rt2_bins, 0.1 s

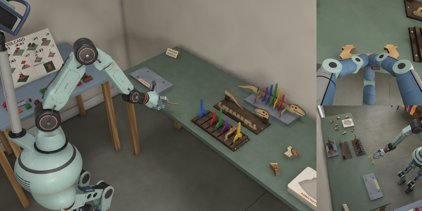R 512 -308 70, 78 -28 -56, -45 -87 -20, 2, tips 0 -9 146, 6 2 146, -11 6 147. Base. Camera -700 -1202 1282, 61 47 -64, 58 -81 -5

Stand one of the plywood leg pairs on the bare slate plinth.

0 128 127 132 120 138 132 255 128 128 128 128 128 128 128 128 128 128 128 128
